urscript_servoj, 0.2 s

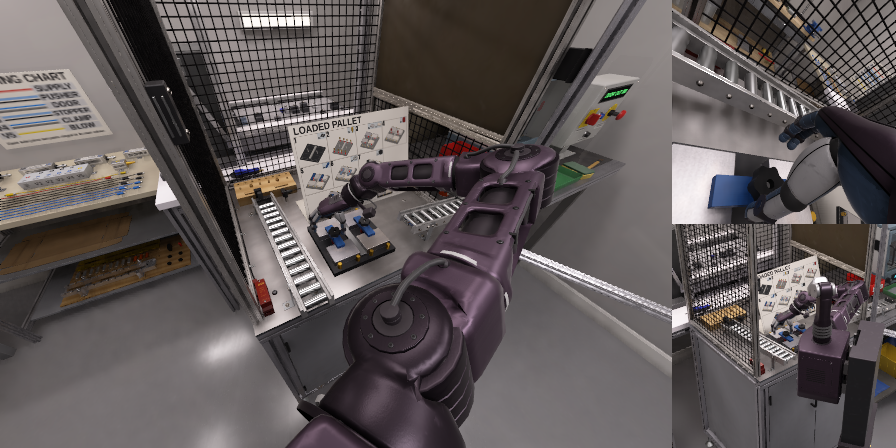R joints 64 110 -86 104 132 -36 -57, 338 -458 71, 10 5 -99, 89 44 11, 68, tips 16 -6 104, 20 75 106, 5 75 105, -8 33 55, -18 33 50. Torso joints 689. Base. Head -60 43. Camera 90 -76 515, 36 -63 -68, -87 -50 0
servoj([1.1192, 1.9125, -1.5068, 1.8138, 2.3020, -0.6199, -1.0029])
rq_move(40)
set_thumb([0.016, -0.006, 0.104])
set_index([0.020, 0.075, 0.106])
set_middle([0.005, 0.075, 0.105])
set_ring([-0.008, 0.033, 0.055])
set_little([-0.018, 0.033, 0.050])
set_torso([0.689])
set_base([0.000, 0.000, 0.0000])
set_head([-1.0504, 0.7506])

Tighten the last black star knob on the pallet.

servoj([1.0808, 1.9072, -1.4629, 1.7939, 2.2438, -0.6968, -0.9852])
rq_move(61)
set_thumb([0.013, 0.000, 0.105])
set_index([0.020, 0.076, 0.106])
set_middle([0.005, 0.075, 0.104])
set_base([0.000, 0.000, -0.0004])
